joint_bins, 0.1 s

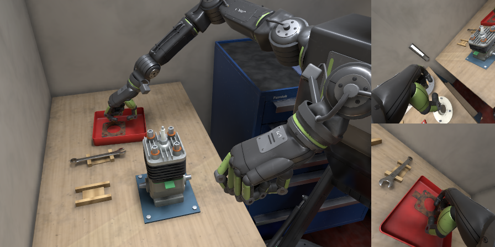R joints 56 99 -93 88 70 -19 37, 340 -646 34, 0 0 -100, 89 -46 0, 18, tips 17 24 106, 17 70 108, 6 43 74, -10 40 65, -22 40 58. L joints 106 37 -85 114 82 -70 44, 445 35 310, 0 1 -100, -79 61 0, 18, tips 17 -23 106, 17 -70 108, 6 -44 74, -10 -40 66, -21 -39 60. Torso joints 429. Base. Camera 748 266 706, -49 -65 -57, -80 60 0

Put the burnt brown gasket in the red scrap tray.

129 136 135 135 136 120 120 47 128 128 128 128 128 128 128 128 128 128 128 128 128 127 129 128 128 128 128 128 128 128 49 128 128 128 128 128 128 128 128 128 128 128 128 128 128 128 128 128 128 128
